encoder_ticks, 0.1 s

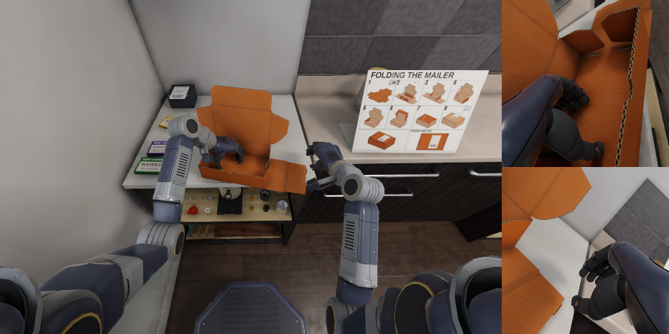R joints 28 6 -16 112 25 -54 -22, 538 -226 60, 52 8 -85, 84 13 52, 31, tips 15 24 125, 21 70 126, 4 70 126, -12 70 122, -28 72 109. L joints 1 41 -9 75 36 -90 -50, 562 68 17, 4 1 -100, -43 90 -1, 63, tips 15 -5 124, 22 -83 125, 5 -83 125, -12 -85 122, -28 -86 109. Torso joints 467. Base. Camera 104 -2 553, 63 -1 -77, -2 -100 0
2371,2119,1863,3327,2334,1439,1799,31,15,24,125,21,70,126,4,70,126,-12,70,122,-28,72,109,2064,2510,1942,2901,2459,1022,1477,63,15,-5,124,22,-83,125,5,-83,125,-12,-85,122,-28,-86,109,467,0,0,2048

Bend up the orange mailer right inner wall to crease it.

2355,2082,1856,3310,2275,1511,1835,30,15,24,125,21,70,126,4,70,126,-12,70,122,-28,72,109,2065,2495,1943,2887,2458,1041,1462,48,15,-13,125,21,-83,126,4,-83,125,-12,-85,121,-28,-87,109,466,0,0,2048
